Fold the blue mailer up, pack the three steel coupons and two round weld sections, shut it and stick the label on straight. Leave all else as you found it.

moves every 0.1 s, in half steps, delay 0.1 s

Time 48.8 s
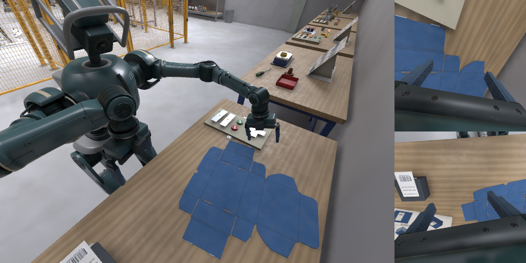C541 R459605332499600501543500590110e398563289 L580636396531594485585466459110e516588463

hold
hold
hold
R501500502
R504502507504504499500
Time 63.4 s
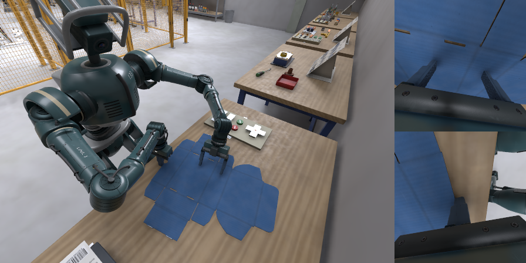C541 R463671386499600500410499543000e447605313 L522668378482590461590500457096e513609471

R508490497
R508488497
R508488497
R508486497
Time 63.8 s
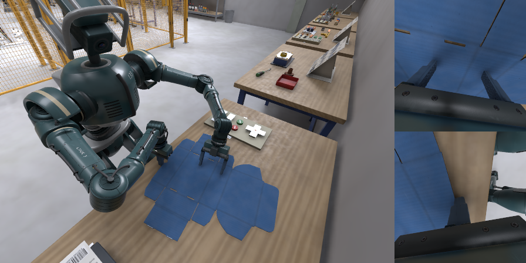C541 R463669385500600500410500543000e447605312 L522668378482590461590500457096e513609471

R509482496
R511480495
R513478494
R514476496
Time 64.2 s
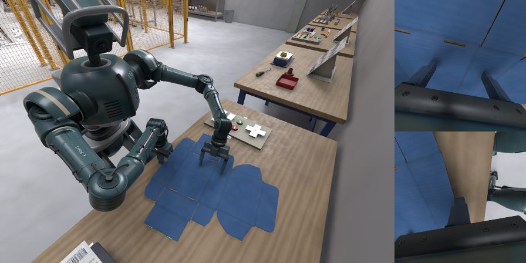C541 R464665385499600500410499543000e447602312 L522668378482590461590500457096e513609471

R517472493
R520472491
R525472490e500474493
R528472488
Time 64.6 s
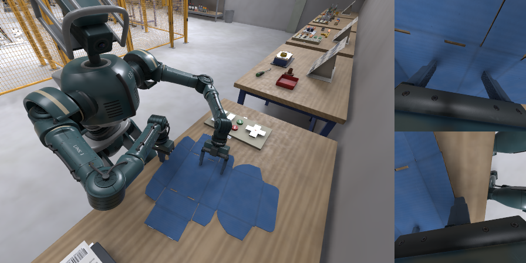C541 R466661384499600500410499543000e447600311 L522668378482590461590499457096e513609471

R532472486
R538474484
R544476480
R550482478
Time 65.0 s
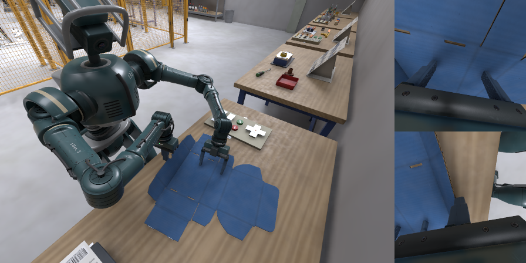C541 R472654381499600500410499543000e447595310 L522668378482590461590499457096e513609471

R553490474
R553500474
R553510474
R549520477
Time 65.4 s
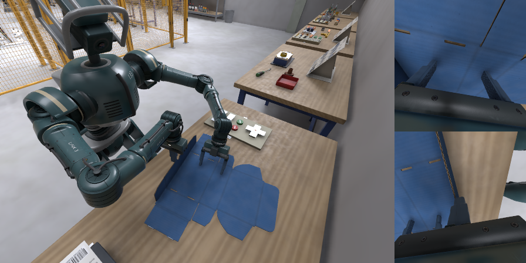C541 R483652376500600500410500543000e447594310 L522668378482590461590499457096e513609471

R545530477
R540536480
R534544482
R523544487
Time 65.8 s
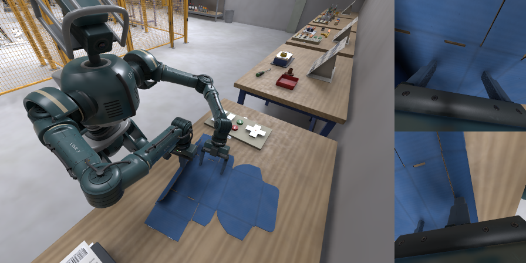C541 R492657372502600500410502543000e447596311 L522668378482590461590499457096e513609471

R494516502
R467486512
R451474521e497482495
R446472524e499482498
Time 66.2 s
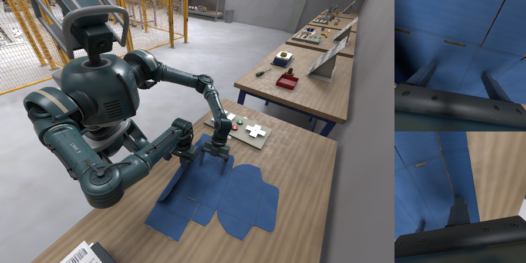C541 R490655373502600500410502543000e447596311 L522668378482590461590500457096e513609471

R454466521501500504500e499480496
R465460516 Le501508497
R481468508
hold
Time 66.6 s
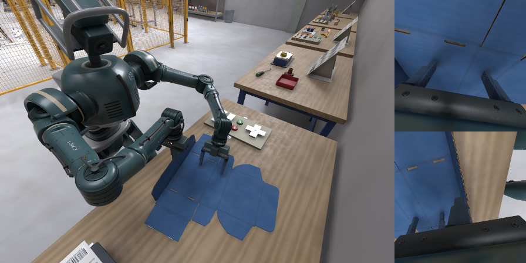C541 R481647377501600500410501543000e447590310 L522668378482590461590499457096e513608471

hold
hold
hold
hold
R466496485506500506540
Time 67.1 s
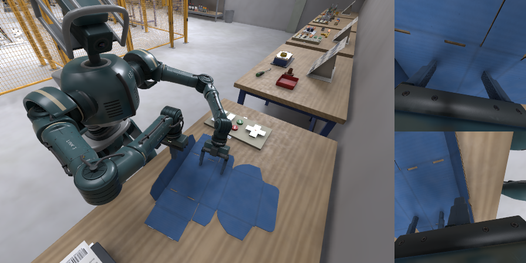C541 R481647377500600500410501543000e447590310 L522668378482590461590500457096e513608471

R430492468511500509540
R416492458512500511540
R416496458513500513540
R416502458513500513540
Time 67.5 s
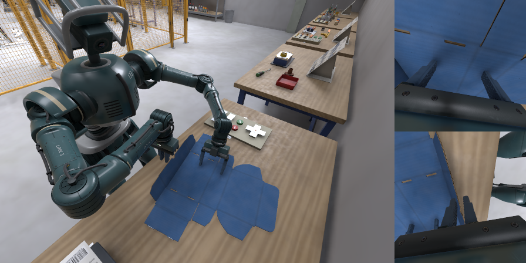C541 R469645371495600506410493543019e437591301 L522668378482590461590500457096e513608471

R419512458513500513540
R429534463511498512540
R447554468507498510538
R474574476503500505500
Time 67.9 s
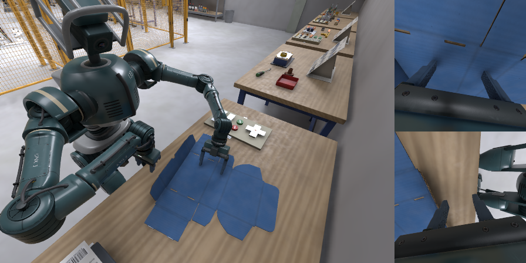C541 R450650362486598515411481541060e415596290 L522668378482590461590500457096e513608471

R497582481500500500500
R518560469494500487500
R535530455489500476500
R548512456488500475500
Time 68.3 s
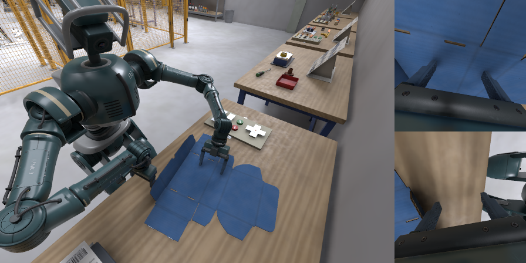C541 R450664356491599514410487542084e409601288 L522668378482590461590500457096e513608471

R557508467491500480500
R568504486498500487500
R572502507506500491500e541500514
R569500531513500491500
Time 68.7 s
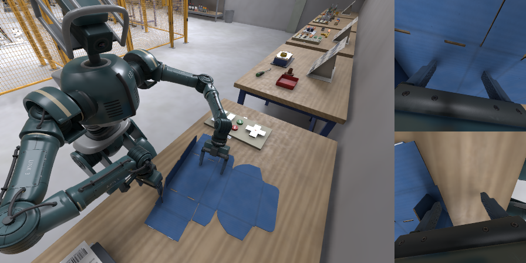C541 R461665350504600509409500542084e410601289 L522668378482590461590499457096e513608471

R562502552520500491500
R541500564522500490500
R517500573522498490500
R488502571514498493500
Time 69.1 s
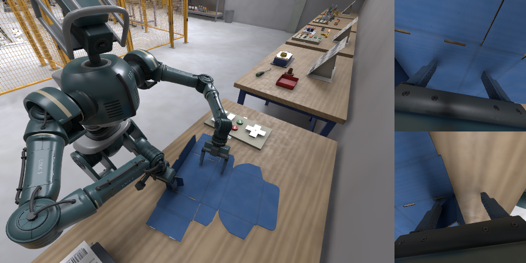C541 R473665360510597521410500543084e418604292 L523668378482590461590499457096e513608471

R473502557
R508500519502500499500
R555498482
R581496460
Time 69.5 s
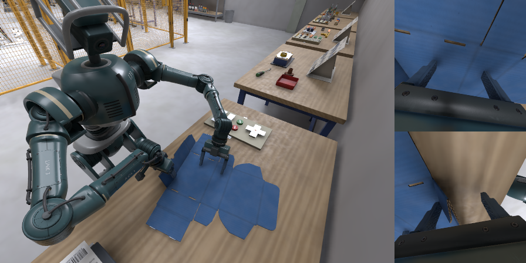C541 R473665370514595527409501542084e422606294 L523668378482590461590499457096e513608471

R577490460e522484507
R539462472e509474499
R502432482e492464488
R486416486e484456484
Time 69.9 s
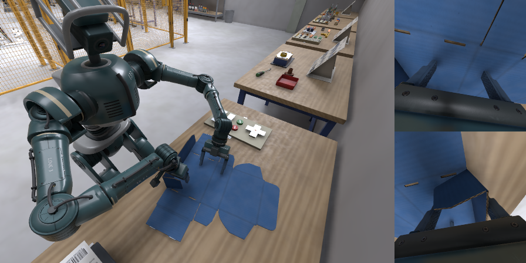C541 R485661363513595528409500542084e425603295 L523668378482590461590499457096e513608471

R487422485e483462485
R493452490
R498484497
hold
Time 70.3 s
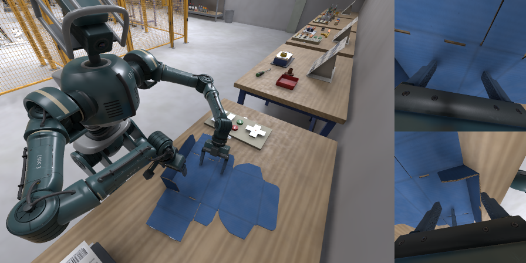C541 R482646361514595528409501542084e422596292 L523668378482590461590499457096e513608471

hold
hold
hold
R502504499
hold
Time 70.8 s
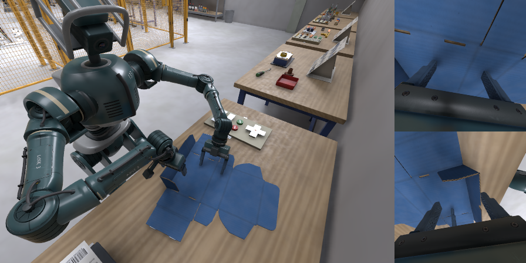C541 R482646361513595528409501542084e422596292 L523668378482590461590499457096e513608471

hold
hold
R522502468499528506460
R543502435496556512460
R551500422495566513460
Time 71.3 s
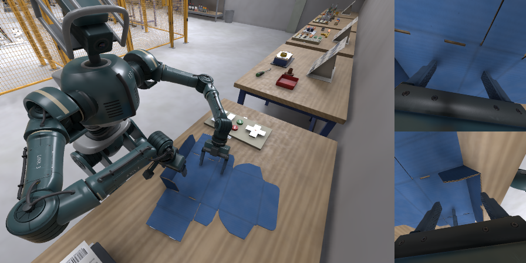C541 R484646358514596526413499549079e422596292 L523668378482590461590499457096e513608471

R550500423495566513460
R546506425495566513460
R543516428495566513460e517490508
R538530431495568513460
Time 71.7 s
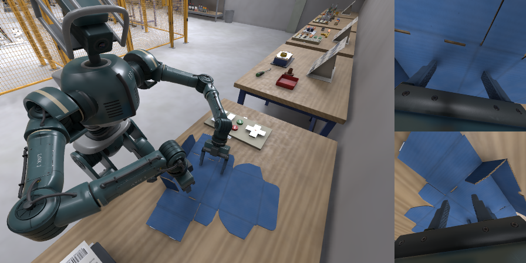C541 R495647340513598514453494588039e424594293 L523668378482590461590499457096e513608471

R535540433495566513466
R531548436495566513500
R531550438493566512500
R531554438493566512500
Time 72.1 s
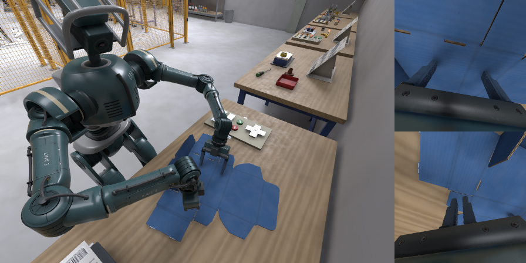C541 R503656326507600505502495600003e429597296 L523668378482590461590499457096e513608471

R529556442495562513500
R521560459496542508500
R512560482498522504500e516520516
R508540502
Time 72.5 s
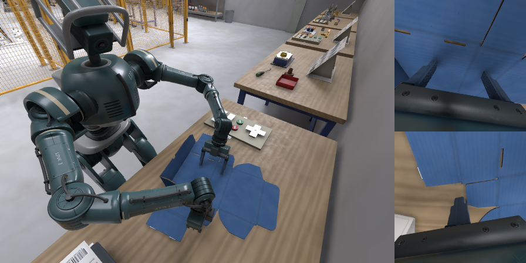C541 R507668315500600500539500592000e435602301 L523668378482590461590499457096e513608471

R508514512
R508502516
R509500513
R507500510
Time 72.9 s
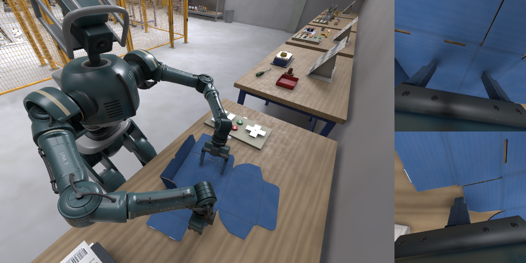C541 R509671317499600500541501591000e437602302 L523668378482590461590499457096e513608471

hold
hold
R504494507
R504488507
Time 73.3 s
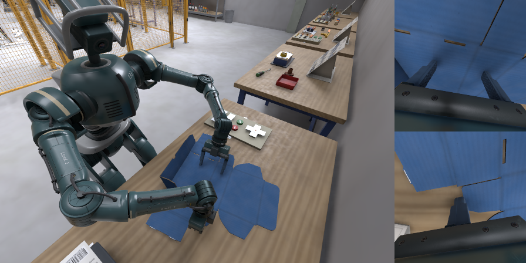C541 R509671317499600499541502591000e437602303 L523668378482590461590499457096e513608471

R504486507
R506484508
R507478510
R509472513
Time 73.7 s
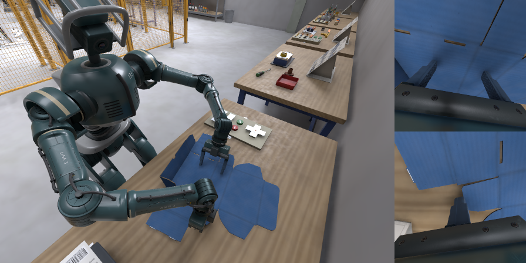C541 R509668318499600499541501591000e437601302 L523668378482590461590499457096e513608471

R512460525
R517450537
R523454549
R527466559e527480523
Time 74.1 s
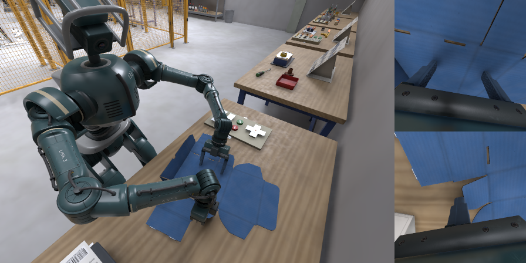C541 R510660321499600499541501591000e439598303 L523668378482590461590499457096e513608471

R531482564
R531496564
R531516561
R529532558
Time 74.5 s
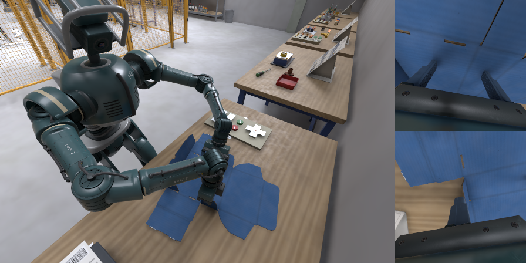C541 R516653334499600500541501591000e445594309 L523668378482590461590499457096e513608471

R524548547
R518550538
R512560521
R506556506
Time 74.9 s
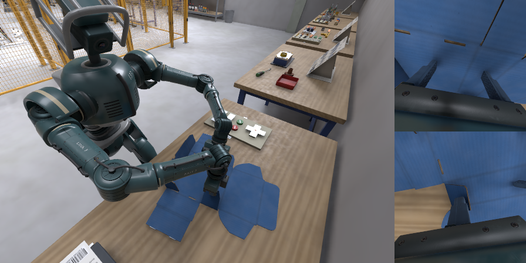C541 R521661344499600500540500591000e452599317 L523668378482590461590499457096e513608471

R494504484e491494487
R484448462
R471436435
R458460422
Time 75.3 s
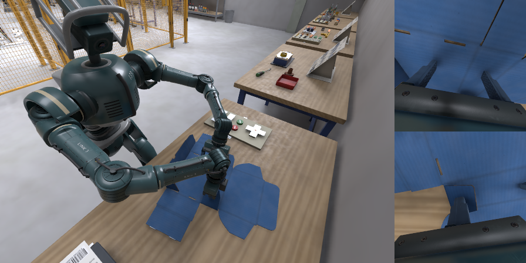C541 R519660340500600500540500592000e448597312 L523668378482590461590499457096e513608471

R440486422
R427504431
R417516440e417496438
R414522447
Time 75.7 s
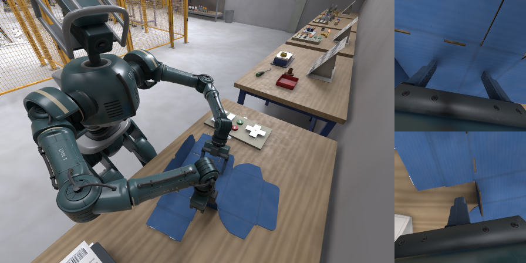C541 R505658324500600500540500592000e432596298 L523668378482590461590499457096e513608471

R413522450
R411526449
R412524448
R417526452
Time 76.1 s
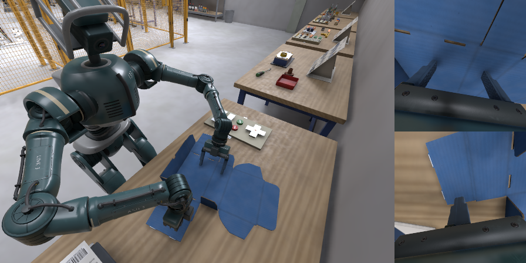C541 R485662313500600499540500592000e412597289 L523668378482590461590499457096e513608471

R443540466
R471552486
R494538502
R504514509
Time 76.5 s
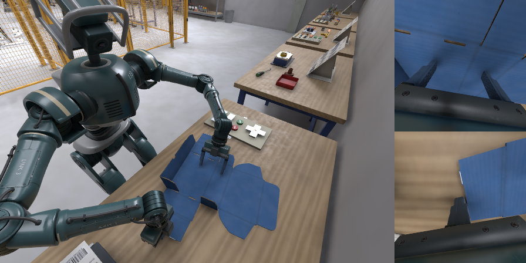C541 R475671307500600500540500592000e404600287 L523668378482590461590499457096e513608471

R510502515
R509502518
hold
hold
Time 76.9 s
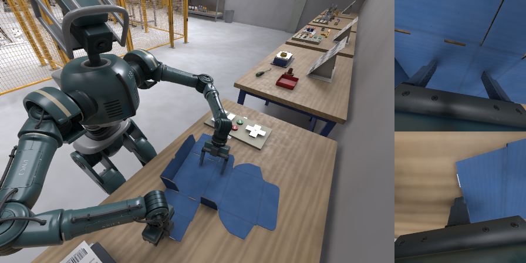C541 R475671309499600498541502591000e406600287 L523668378482590461590499457096e513608471

R507496510
R506490508
R506486508
R507482510
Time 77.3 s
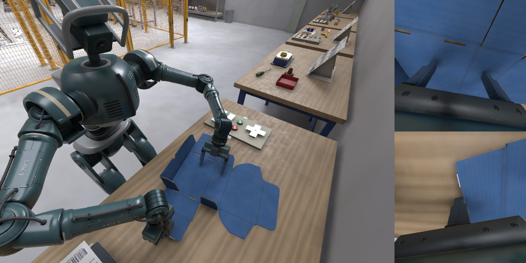C541 R475670309499600498541502591000e406600287 L523668378482590461590499457096e513608471

R508476512e504488499
R510470515e503482498
R514460524
R519450535
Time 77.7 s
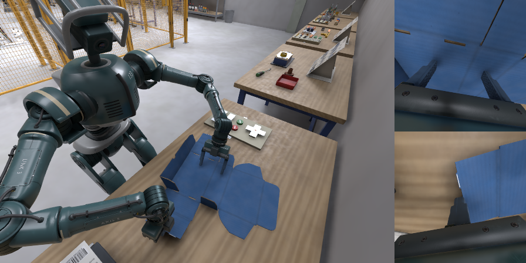C541 R476665310499600498541502591000e407596287 L523668378482590461590499457096e514608471

R524452547
R527462554
R530476559
R531490561
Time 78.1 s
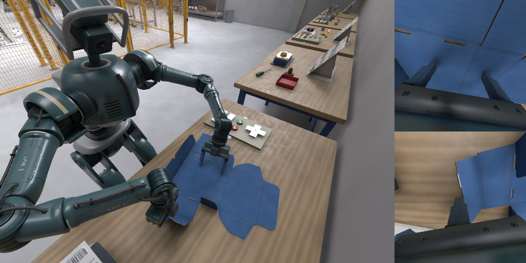C541 R480654319499600499541501591000e413594289 L523668378482590461590499457096e513608471

R530502562502500499500
R529514560
R527528554
R520536540e534512518
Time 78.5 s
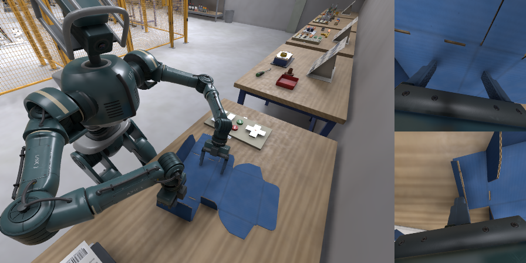C541 R485655330500600499541501591000e421596292 L523668378482590461590499457096e514608471

R502528499
R482520459
R476530446
R483544456
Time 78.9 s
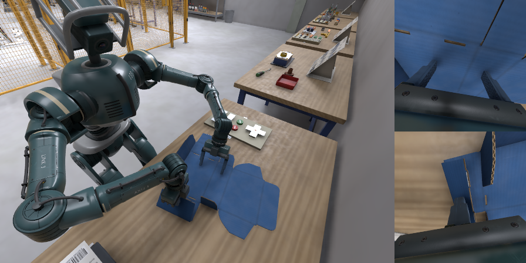C541 R485661330500600499541500591000e419598291 L523668378482590461590499457096e513608471

R491550472
R497544488503500501500
R500516500516500494500
R502486503528500488500
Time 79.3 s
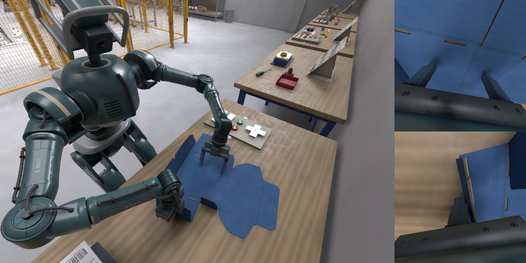C541 R483670325500600502541498591000e415601290 L523668378482590461590499457096e513608471

R503474508537500483500
R505474511541498482500
R507474514543498481500e452500489
R511472519539500483500
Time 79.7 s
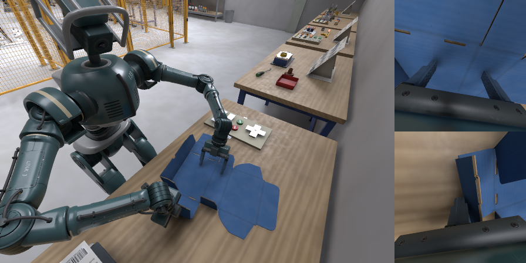C541 R483665326511596525539473588000e407602288 L523668378482590461590499457096e513608471

R513466527524500489500
R516462535509500496500
R522464543
R523472549
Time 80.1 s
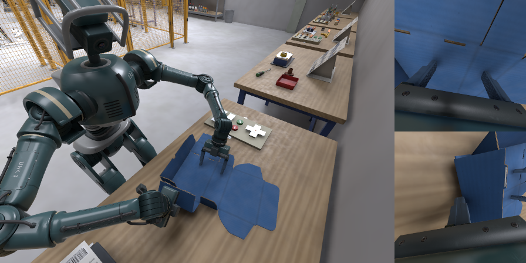C541 R485657331519589542536454581000e404601287 L523668378482590461590499457096e513608471

R525482551
R521490546
R504492507492500503500
R485488464486500507500
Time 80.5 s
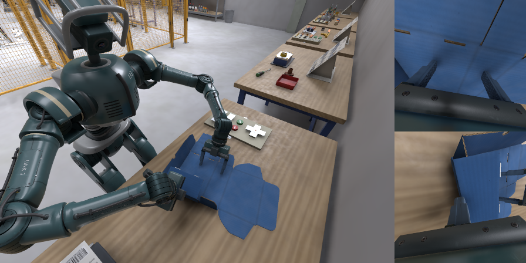C541 R489651340519589542536454581000e409600288 L523668378482590461590499457096e513608471

R479470447481500508500
R482454452480500509500
R489442469480500509500e509460499
R494438484482500509500e518460502
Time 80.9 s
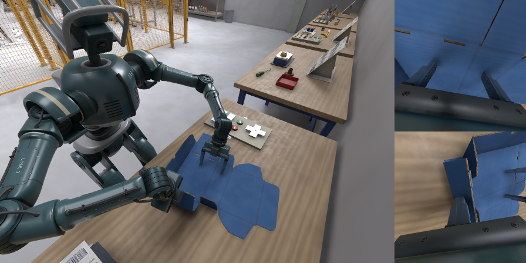C541 R485644330514595530538468586000e408593287 L523668378482590461590499457096e513608471

R498460494
R501488497497500502500
hold
hold
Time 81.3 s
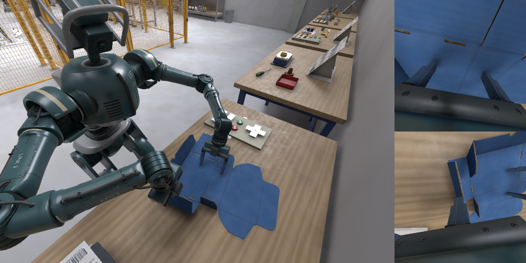C541 R484637329511597524539474588000e410590287 L523668378482590461590499457096e513608471

R513498530499474491540 L500480517508502502488
R522494562498450482540 L505440535516502502500
R525490577495440479540 L502410549517500500500
R524490575494440477540 L485414561518500502500
